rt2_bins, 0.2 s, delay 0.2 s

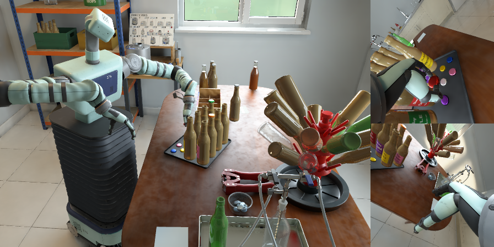R 469 -243 278, 0 0 -100, 94 34 1, 81, tips 13 -10 103, 18 89 104, 3 90 105. L 465 216 104, 0 0 -100, -53 85 0, 15, tips 14 -20 91, 14 -57 92, 6 -37 53. Base. Camera 1241 -951 899, -49 72 -49, 83 56 0

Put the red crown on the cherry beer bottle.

0 128 128 128 128 128 128 0 128 128 128 128 128 128 128 128 128 133 129 165 128 127 139 255 128 128 128 128 128 128 128 128 128 128 128 128
